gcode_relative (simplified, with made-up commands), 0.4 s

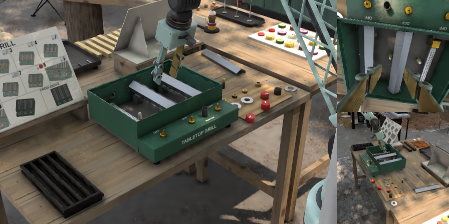R 882 -80 213, 31 -1 -95, 0 100 -1, 68. Base. Camera -400 993 1043, 66 -55 -51, -65 -76 -2

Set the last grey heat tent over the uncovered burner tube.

M100 (base) 0.0 -90.4 0.0
